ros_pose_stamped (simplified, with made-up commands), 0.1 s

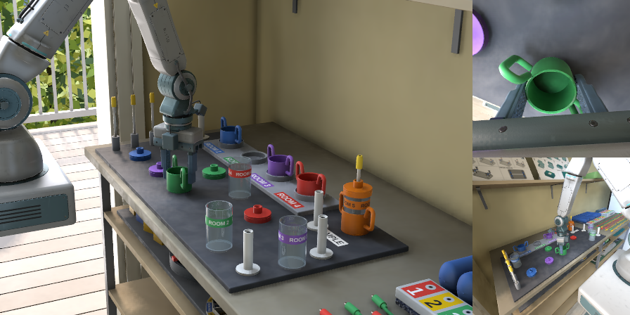R 454 33 49, 0 0 -100, 59 -81 0, 59. Base. Camera -118 -1502 656, 40 86 -33, 91 -42 0
pose: {position: {x: 0.4538, y: 0.0332, z: 0.0485}, orientation: {x: -0.951, y: -0.309, z: -0.001, w: 0.000}}
gripper: {position: 0.0594}
base: {forward: 0.0000, left: 0.0000, turn_left: 0.000}

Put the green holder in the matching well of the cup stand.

pose: {position: {x: 0.4671, y: 0.0386, z: 0.0674}, orientation: {x: -0.950, y: -0.313, z: -0.003, w: -0.003}}
gripper: {position: 0.0560}
